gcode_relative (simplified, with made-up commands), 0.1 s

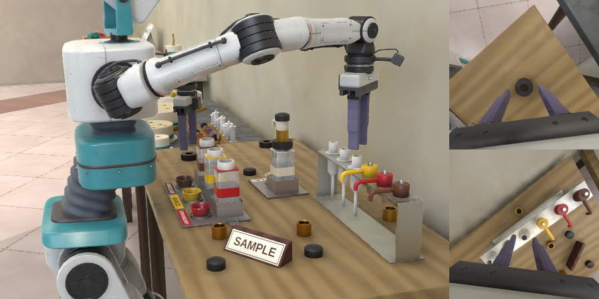R 590 -252 1014, 0 0 -100, -71 -70 0, 44. L 300 420 874, 0 0 -100, 51 86 0, 76. Base. Camera -25 -1520 1364, 22 94 -25, 97 -23 -3

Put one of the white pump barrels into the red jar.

T1 G91 G1 X0.0 Y-0.1 Z-12.0
